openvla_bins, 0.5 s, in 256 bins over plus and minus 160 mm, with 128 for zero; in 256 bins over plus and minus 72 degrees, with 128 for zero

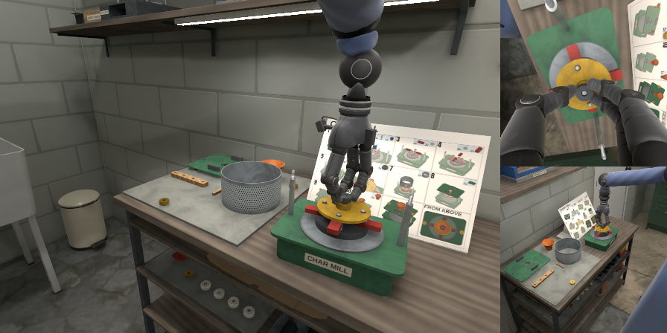R 210 59 625, 0 94 35, 78 -22 59, 19, tips 0 -23 176, 15 15 177, -15 22 178. Base. Camera 433, 1 -94 -35

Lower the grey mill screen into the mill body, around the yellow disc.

128 128 128 128 128 128 255 128 46 117 128 210 116 128 205 119 128 128 128
